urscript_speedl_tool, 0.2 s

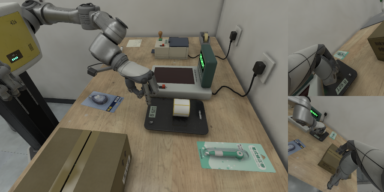R -332 170 260, 0 100 0, 99 0 -16, 104, tips 9 -10 133, 25 112 135, 7 113 135, -11 113 131. L -7 345 383, 32 92 -21, -78 39 50, 0, tips 23 -48 87, 19 -52 134, 6 -47 80, -11 -43 72. Camera 447, -4 64 77, 100 6 0

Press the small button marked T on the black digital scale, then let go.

speedl(in_tool([0.000, 0.000, 0.000, 0.00, 0.00, 0.00]), a=5) # right
rq_move(0) # right
set_thumb([0.000, 0.000, 0.000]) # right
set_index([0.000, 0.000, 0.000]) # right
set_middle([0.000, 0.000, 0.000]) # right
set_ring([0.000, 0.000, 0.000]) # right
speedl(in_tool([0.039, -0.009, 0.098, 0.12, 0.04, 0.16]), a=5) # left
rq_move(255) # left
set_thumb([0.000, 0.000, 0.000]) # left
set_index([0.000, 0.000, 0.000]) # left
set_middle([0.000, 0.000, 0.000]) # left
set_ring([0.000, 0.000, 0.000]) # left
